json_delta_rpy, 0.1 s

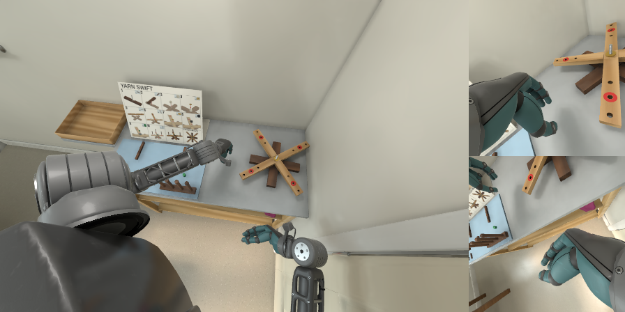R 252 79 172, -87 36 -33, 46 37 -80, 10, tips 15 34 125, 21 59 125, 4 59 125, -12 60 122. L 355 422 126, 5 -6 -100, -75 -66 0, 38, tips 15 -21 124, 23 -73 125, 6 -75 125, -10 -40 65. Base. Head 61 62. Camera 192 56 878, 23 41 -88, 87 -49 0

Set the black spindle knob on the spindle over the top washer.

{"left": {"position": {"x": -22.0, "y": 10.5, "z": 0.2}, "rotation": {"roll": 0.1, "pitch": 0.1, "yaw": -0.1}, "grip": 0.46}}
